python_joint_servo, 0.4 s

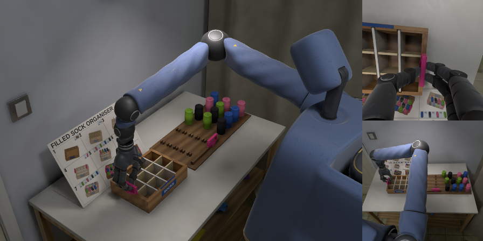R joints 104 -6 -108 90 -68 14 83, 661 277 886, -1 3 -100, -24 97 3, 6, tips 0 -14 175, 15 15 177, -15 14 178. Torso joints 647. Base. Camera -331 873 1960, 62 -55 -56, -66 -75 0
arm.servo_j([1.815, -0.104, -1.891, 1.576, -1.194, 0.246, 1.451])
arm.gripper.move(0.006)
arm.move_thumb(0.000, -0.014, 0.175)
arm.move_index(0.015, 0.015, 0.177)
arm.move_middle(-0.015, 0.014, 0.178)
torso.move(0.647)
base.move(0.000, 0.000, 0.000)

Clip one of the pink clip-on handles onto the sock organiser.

arm.servo_j([1.816, -0.104, -1.890, 1.578, -1.195, 0.246, 1.453])
arm.gripper.move(0.008)
arm.move_thumb(0.000, -0.016, 0.176)
arm.move_index(0.015, 0.016, 0.177)
arm.move_middle(-0.015, 0.016, 0.178)
